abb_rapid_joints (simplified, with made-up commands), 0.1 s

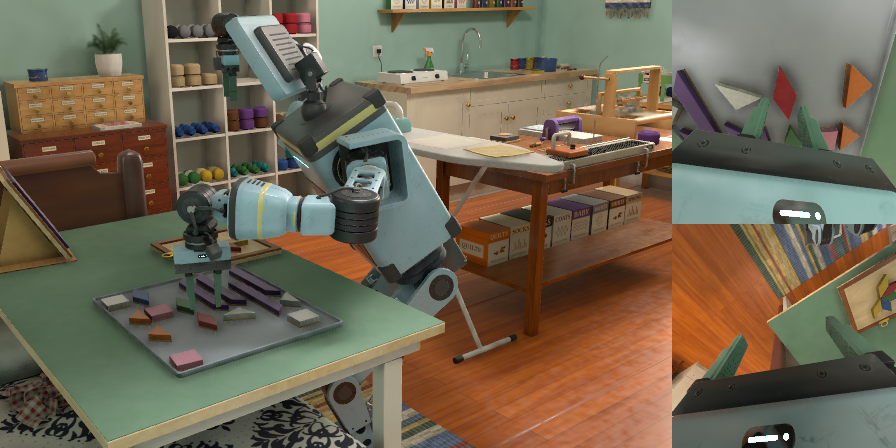R joints 52 128 17 108 140 -109 26, 293 -403 1196, 0 0 -100, 0 100 0, 110. L joints 114 71 -78 97 88 -95 -67, 499 453 875, 0 0 -100, 100 -5 0, 41. Torso joints 339. Base. Camera 646 1889 1455, -28 -92 -28, -96 29 -1
T_ROB_R: MoveAbsJ [51.6,127.9,16.9,108.0,139.5,-109.5,26.0], v10, fine, tool0;
T_ROB_R: g_MoveTo 110.0;
T_ROB_L: MoveAbsJ [114.1,71.3,-78.5,97.0,88.3,-94.7,-67.3], v10, fine, tool0;
T_ROB_L: g_MoveTo 40.8;
Set_torso [339.3];
Set_base [0.0,0.0,0.0];

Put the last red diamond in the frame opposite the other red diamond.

T_ROB_L: MoveAbsJ [113.7,71.3,-78.6,97.2,88.0,-94.2,-67.1], v20, fine, tool0;
Set_base [0.0,0.1,0.0];
